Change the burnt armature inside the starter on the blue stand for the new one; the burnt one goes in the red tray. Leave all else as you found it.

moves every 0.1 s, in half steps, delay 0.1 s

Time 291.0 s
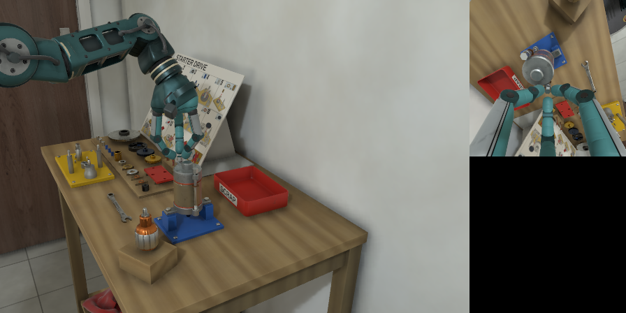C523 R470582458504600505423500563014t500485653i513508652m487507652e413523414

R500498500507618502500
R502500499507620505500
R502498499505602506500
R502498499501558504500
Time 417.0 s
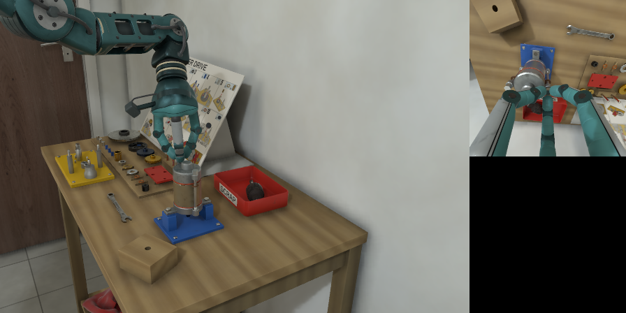C523 R470583457506600506475495597008t500488652i511506652m490506652e422510422

R500500500492380496500t500498500i502501500m497501500
R500502500492380496500t500498500
R500502500492380496500
R499500498493380495500i501501500
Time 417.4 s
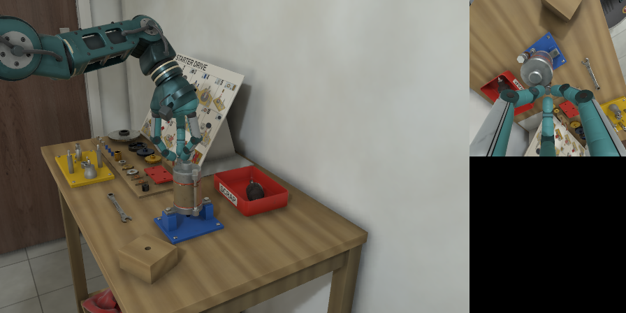C523 R470583457503600504410501544013t500486652i513507652m487507652e412523412

R499498498496382495500t500499500
R499500498496386495500
R502502499496398495500t500502500i498499500m502499500
R503510500499436496500t500504500i496498500m504498500
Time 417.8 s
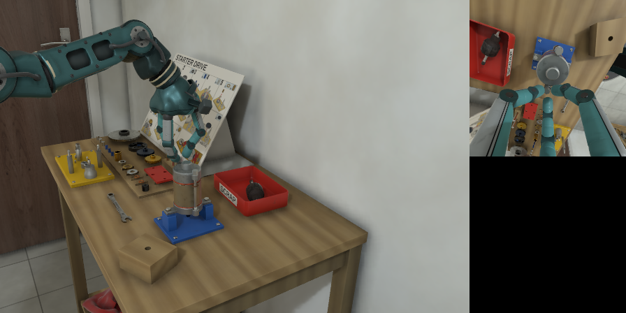C523 R470583457503600503408504462014t500485652i513508652m487508652e407530402

R503514500502482499500
R500514497501536502500t500500501i499500500m501500500
R499506498501576504500t500503498i495497497m505497497
R497504500504596505500t500508496i492495495m510494494
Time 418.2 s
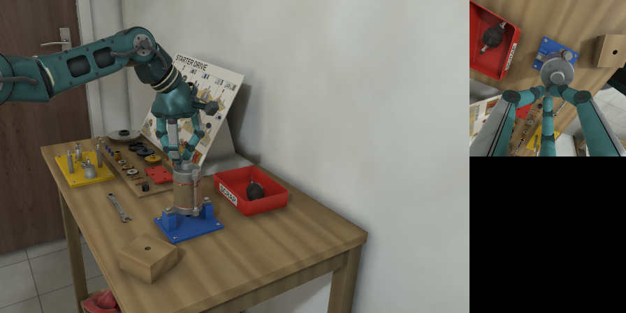C523 R470584457504600504408505461009t500487653i510506652m489507653e406531400

R498504501504602505500t500511494i490494494m513492492
R500502500503602503500
R499502498501600504500m511493493
R499502496501602504500t500508496i489493494m510494494
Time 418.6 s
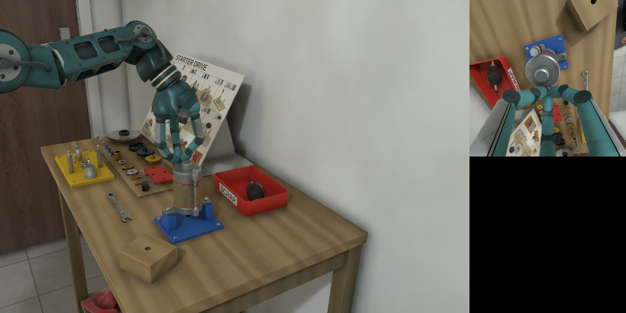C523 R470584458504600505405502531005t500489651i510506651m491505651e409527408

R500502497501600504500
R499502498501600504500
R499502498504598505500
R500502497504588505500
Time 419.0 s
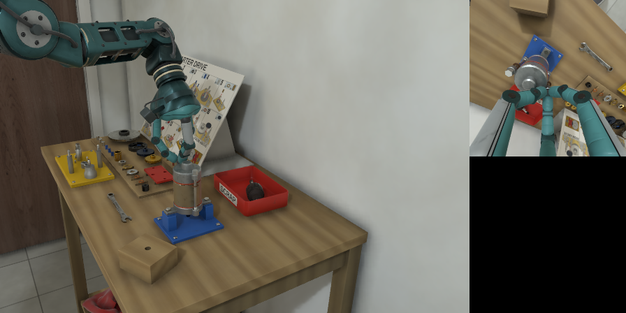C523 R470584457504600504450499586005t500489651i510506651m491505652e417517419

R499502498504580505500
R499500498503564503500t500505498i493496496m507496496
R499492498503536500500t500501500i499499500m501499500
R499486498503494497500t500499500i501500500m499500500
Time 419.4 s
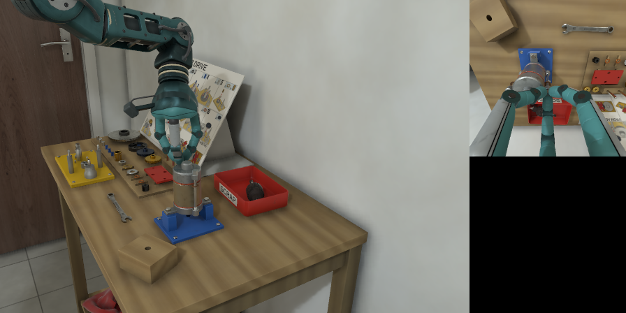C523 R470584457505600504501496600006t500489651i510506652m490506652e426504426

R499488498500438494500t500499500i501501500m499500500
R499492498498398494500t500499499
R499498498493382495500t500499500i502501500m498501500
R501500502493380495500t500498501m497501500
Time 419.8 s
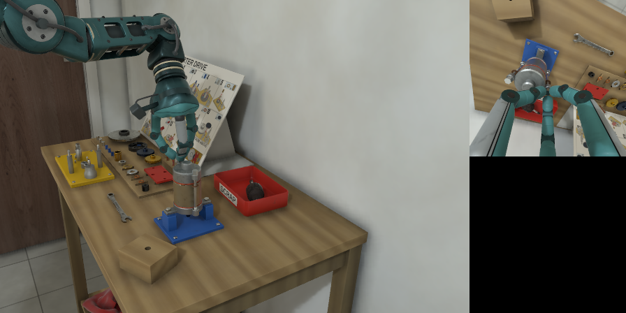C523 R470582457505600506444498583009t500488651i511506652m489506652e416518417

R501502502492380496500t500497501i502501500
R500502500492382496500i502501500
R499500498495382497500t500498501i501501501
R499500498496382495500
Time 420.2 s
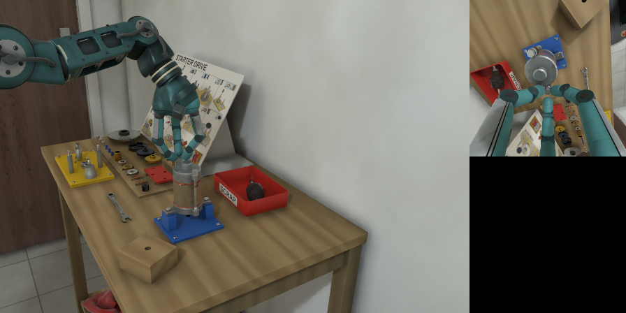C523 R470583457503600503402502521013t500485652i513507652m487507652e410526410

R500500497498386494500
R502502499498400494500t500503500i498499500m502499500
R503508500499440496500t500505500i495497500m504498500
R503514500500486500500t500505500
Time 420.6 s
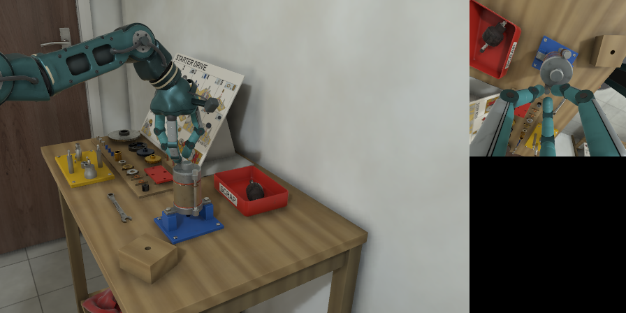C523 R470583457504600504414505448012t500486653i513507653m488507652e407531400

R499514498500540503500t500502499i497498499m503498499
R497506500503580503500t500506497i493496496m507496496
R497506500504598505500t500510494i489494493m512493492
R500504500504602505500t500511494i489494493m513492492
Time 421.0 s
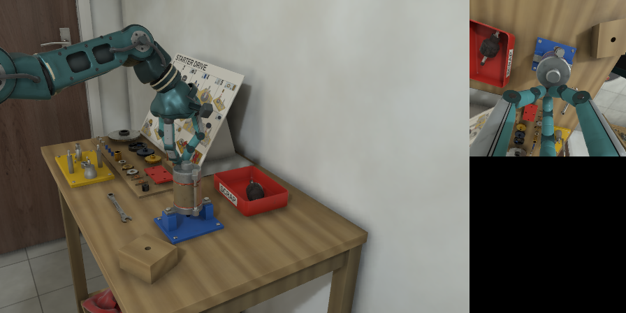C523 R470584457503600504401504488006t500488652i509505651m490506652e407530403

R500502500503602503500m512493493
R499502498503602503500
R499502498501602504500
R499504498501602504500
